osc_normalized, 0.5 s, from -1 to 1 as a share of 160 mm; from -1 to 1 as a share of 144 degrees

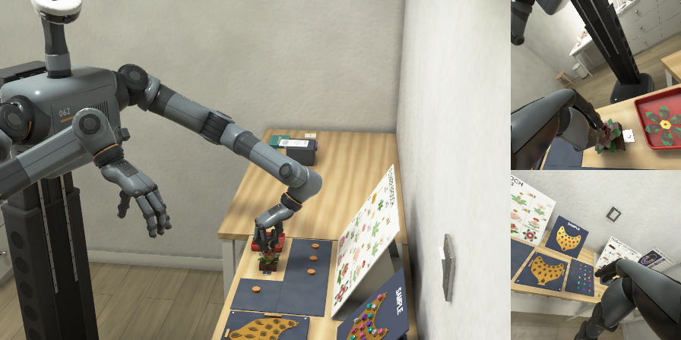R 539 -239 357, 0 0 -100, 100 0 0, 96, tips 17 -13 122, 29 106 123, 6 107 125, -18 107 121. L 548 249 66, -1 0 -100, 68 73 -1, 2, tips 17 -36 123, 24 -53 124, 6 -57 124, -13 -41 60. Base. Camera 1413 -1120 967, -51 77 -38, 84 55 -2

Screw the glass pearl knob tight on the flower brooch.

[0.000, 0.000, 0.000, 0.000, 0.000, 0.000, -1.00, 0.000, 0.000, 0.000, 0.000, 0.000, 0.000, 0.000, 0.000, 0.000, 0.000, 0.000, 0.000, -0.001, -0.001, 0.007, 0.000, 0.000, 0.030, 0.95, 0.002, 0.033, 0.007, 0.000, -0.016, 0.004, 0.000, -0.013, 0.001, 0.000, 0.000, 0.000, 0.000, 0.000, 0.000]
